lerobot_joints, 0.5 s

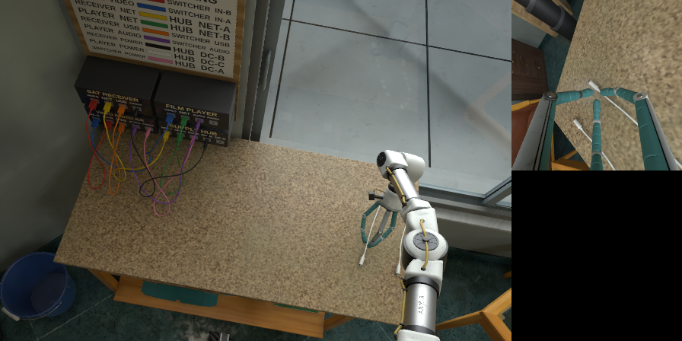R joints 75 20 -108 30 121 -105 24, 520 -295 51, -66 18 -73, 71 -19 -68, 17, tips 0 -15 200, 13 7 199, -13 7 199. Torso joints 446. Base. Camera 43 148 1419, 45 -2 -89, 12 -99 8
{"j1.pos": 74.8, "j2.pos": 20.2, "j3.pos": -108.5, "j4.pos": 30.5, "j5.pos": 120.8, "j6.pos": -104.7, "j7.pos": 23.7, "grip.pos": 10, "thumb_x.pos": 0.0, "thumb_y.pos": -14.8, "thumb_z.pos": 199.6, "index_x.pos": 12.9, "index_y.pos": 7.4, "index_z.pos": 199.4, "middle_x.pos": -12.5, "middle_y.pos": 7.1, "middle_z.pos": 199.4, "t1.pos": 446.4, "forward.pos": 0.0, "left.pos": 0.0, "turn_left.pos": 0.0}

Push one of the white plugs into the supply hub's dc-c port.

{"j1.pos": 74.5, "j2.pos": 23.8, "j3.pos": -109.1, "j4.pos": 38.1, "j5.pos": 122.1, "j6.pos": -102.2, "j7.pos": 27.2, "grip.pos": 10, "thumb_x.pos": 0.0, "thumb_y.pos": -14.1, "thumb_z.pos": 199.6, "index_x.pos": 12.9, "index_y.pos": 7.5, "index_z.pos": 199.3, "middle_x.pos": -13.3, "middle_y.pos": 7.0, "middle_z.pos": 199.3, "t1.pos": 446.4, "forward.pos": 0.1, "left.pos": 0.1, "turn_left.pos": 0.0}
